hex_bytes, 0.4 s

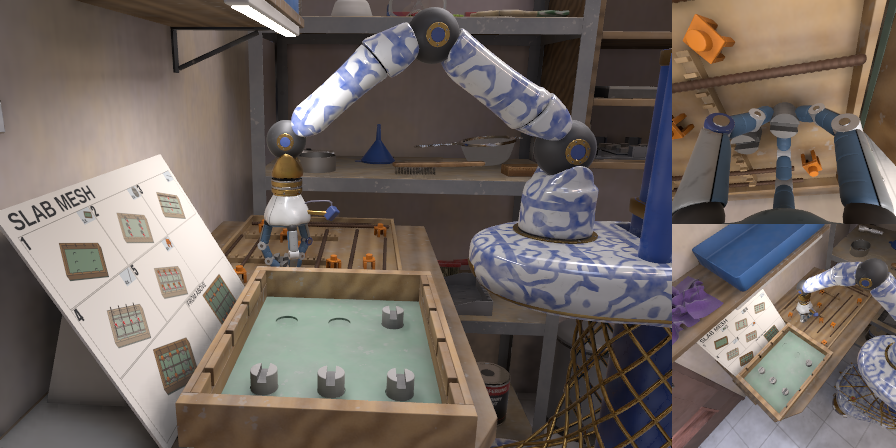R -93 360 1001, 0 100 0, -67 0 -74, 28, tips 0 -22 146, 20 12 146, -18 10 146. Base. Camera 390, 0 26 97, 100 -1 0

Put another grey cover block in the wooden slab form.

80D806793800800800E9F8008367DA7BF7D67C38457E87CE800800800
